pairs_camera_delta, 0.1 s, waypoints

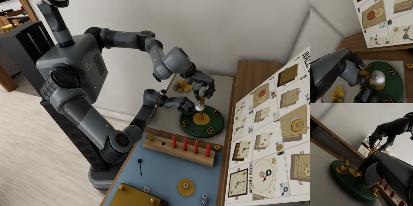R 179 47 800, 73 67 16, 51 -38 -77, 12, tips 17 33 123, 25 61 124, 6 61 124, -13 40 67. L 205 -29 696, 14 75 65, -94 30 -15, 24, tips 17 -27 124, 25 -68 124, 6 -67 124, -13 -40 66. Base. Camera 629, -14 -74 -66

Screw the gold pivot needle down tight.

R: position x=+1 y=+4 z=+3 rotation rx=+0.1 ry=-1.2 rz=+0.3 grip=+15 thumb thumb_x=-1 thumb_y=-14 thumb_z=+2 index index_x=+0 index_y=+0 index_z=+0 middle middle_x=+0 middle_y=+0 middle_z=+0 ring ring_x=+0 ring_y=+0 ring_z=+0 | L: position x=+0 y=+1 z=+0 rotation rx=+0.3 ry=+0.0 rz=+0.3 grip=-1 thumb thumb_x=+0 thumb_y=-1 thumb_z=+0 index index_x=+0 index_y=+1 index_z=+1 middle middle_x=+0 middle_y=+1 middle_z=+0 ring ring_x=+0 ring_y=+0 ring_z=+1 | base forward=+0 left=+0 turn_left=+0.0
